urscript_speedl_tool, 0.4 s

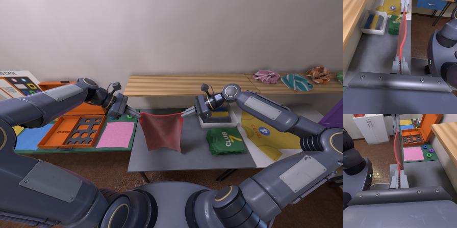R 62 419 372, -83 56 -2, -3 0 100, 3. L -162 414 364, 72 69 4, 5 0 -100, 3. Base. Head 0 48. Camera 843, 0 74 67, 100 0 0

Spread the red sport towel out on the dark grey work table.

speedl(in_tool([0.005, -0.004, -0.006, 0.01, -0.04, -0.01]), a=5) # right
rq_move(255) # right
speedl(in_tool([-0.002, 0.005, 0.005, -0.01, 0.06, 0.02]), a=5) # left
rq_move(255) # left
set_base([0.000, 0.000, 0.000])
set_head([0.00, 0.00])
